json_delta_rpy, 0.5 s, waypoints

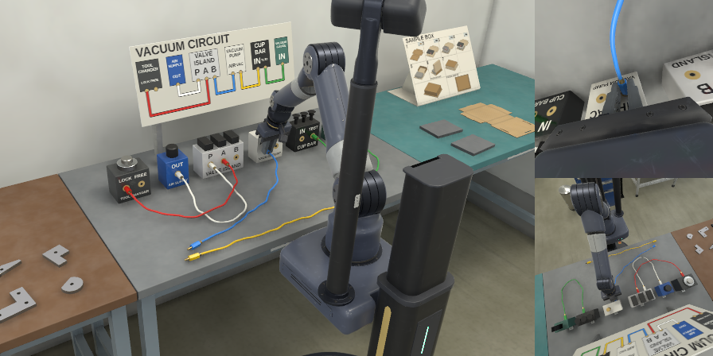R 631 -109 919, 33 0 -94, 0 100 0, 15. Base. Camera -819 902 1867, 70 -49 -52, -55 -83 4

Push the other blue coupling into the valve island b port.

{"arm": {"position": {"x": 0.0, "y": 0.7, "z": 0.0}, "rotation": {"roll": 0.1, "pitch": -0.8, "yaw": 0.0}, "grip": 0.24}, "base": {"forward": 0.5, "left": 0.0, "turn_left": 0.0}}
